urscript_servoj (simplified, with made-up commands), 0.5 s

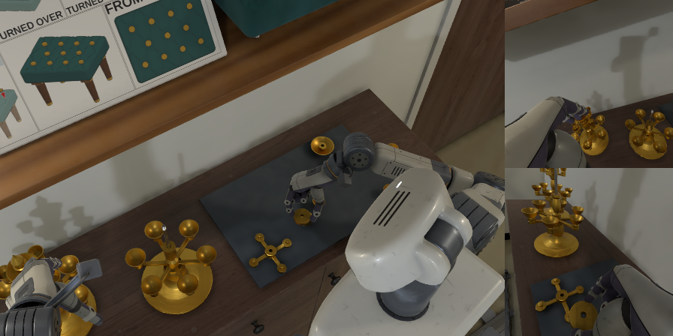R joints 2 51 -14 124 72 -64 9, 399 -180 126, -24 37 -90, 84 54 0, 27, tips 16 14 125, 15 66 125, 6 45 63, -10 41 57, -22 41 51. L joints 85 84 -34 113 105 -95 41, 400 361 521, 0 -34 -94, -100 0 0, 96, tips 15 12 123, 21 -106 124, 4 -106 125, -13 -107 122, -28 -104 102. Torso joints 750. Base. Camera -28 391 1351, 41 -39 -83, -68 -73 1
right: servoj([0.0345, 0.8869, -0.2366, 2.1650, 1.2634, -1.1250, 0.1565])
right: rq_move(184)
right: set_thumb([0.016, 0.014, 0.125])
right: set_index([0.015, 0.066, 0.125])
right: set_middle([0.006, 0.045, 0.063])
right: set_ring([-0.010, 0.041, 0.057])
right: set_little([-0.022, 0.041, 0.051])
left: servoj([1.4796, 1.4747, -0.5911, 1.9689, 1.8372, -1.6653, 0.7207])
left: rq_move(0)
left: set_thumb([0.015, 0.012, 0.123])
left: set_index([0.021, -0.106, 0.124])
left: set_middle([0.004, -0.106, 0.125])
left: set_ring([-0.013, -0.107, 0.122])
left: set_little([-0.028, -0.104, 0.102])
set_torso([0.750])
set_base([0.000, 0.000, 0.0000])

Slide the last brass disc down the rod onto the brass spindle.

right: servoj([0.4613, 0.6290, -0.4764, 2.1249, 1.1243, -1.3672, 0.3983])
right: rq_move(223)
right: set_thumb([0.016, 0.027, 0.123])
right: set_index([0.017, 0.053, 0.122])
right: set_ring([-0.011, 0.043, 0.055])
right: set_little([-0.021, 0.041, 0.051])
left: servoj([1.4842, 1.4698, -0.5890, 1.9648, 1.8369, -1.6718, 0.7225])
set_torso([0.748])
set_base([0.000, 0.000, 0.0001])
